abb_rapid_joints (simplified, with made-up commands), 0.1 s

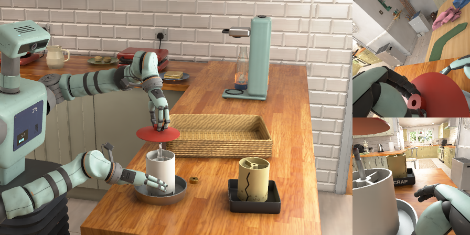R joints 51 58 -38 112 57 -55 109, 583 -130 66, 23 73 -64, 97 -25 7, 81, tips 13 -19 98, 18 98 99, 3 98 101. L joints 106 30 -54 68 107 -92 50, 591 -50 226, -2 -3 -100, -78 63 -1, 20, tips 12 -20 104, 20 -52 106, 5 -54 105. Torso joints 224. Base. Camera 997 -1397 743, -24 91 -33, 97 25 1
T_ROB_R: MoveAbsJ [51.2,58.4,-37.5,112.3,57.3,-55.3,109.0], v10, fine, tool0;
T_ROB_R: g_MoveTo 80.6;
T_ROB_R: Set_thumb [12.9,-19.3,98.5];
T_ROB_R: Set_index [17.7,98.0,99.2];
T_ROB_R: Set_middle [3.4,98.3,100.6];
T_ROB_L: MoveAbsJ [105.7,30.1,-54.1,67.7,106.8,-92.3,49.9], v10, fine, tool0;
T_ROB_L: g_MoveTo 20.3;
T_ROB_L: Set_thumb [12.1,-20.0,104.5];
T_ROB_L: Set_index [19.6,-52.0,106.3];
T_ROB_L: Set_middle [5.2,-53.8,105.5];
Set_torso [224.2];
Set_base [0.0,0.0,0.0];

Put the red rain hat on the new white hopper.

T_ROB_R: MoveAbsJ [51.3,58.4,-37.5,112.5,57.3,-55.6,109.4], v10, fine, tool0;
T_ROB_R: g_MoveTo 80.5;
T_ROB_R: Set_thumb [12.9,-19.5,98.4];
T_ROB_R: Set_index [17.6,97.8,99.0];
T_ROB_R: Set_middle [3.5,98.3,100.5];
T_ROB_L: MoveAbsJ [104.5,27.3,-53.8,64.2,104.4,-89.5,45.5], v200, fine, tool0;
T_ROB_L: g_MoveTo 5.7;
T_ROB_L: Set_thumb [14.4,-36.0,100.4];
T_ROB_L: Set_index [18.0,-42.0,103.2];
T_ROB_L: Set_middle [5.0,-47.6,103.2];
Set_base [-0.1,0.0,0.0];
